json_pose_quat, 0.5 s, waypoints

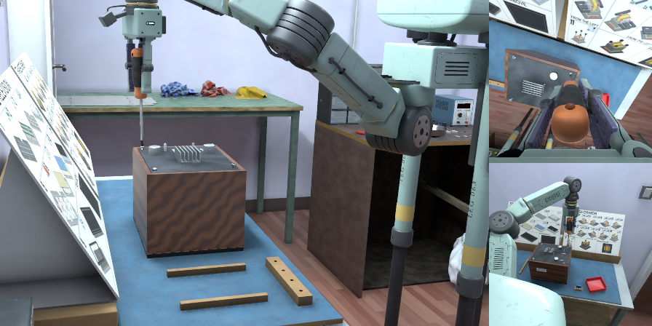R 762 -99 308, 0 0 -100, 32 -95 0, 29. Base. Camera 868 1120 441, -25 -94 -24, -97 25 4
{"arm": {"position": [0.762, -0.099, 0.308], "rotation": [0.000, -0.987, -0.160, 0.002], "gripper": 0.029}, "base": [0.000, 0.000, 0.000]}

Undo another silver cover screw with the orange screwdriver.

{"arm": {"position": [0.761, -0.099, 0.307], "rotation": [-0.002, -0.760, -0.650, 0.002], "gripper": 0.000}}
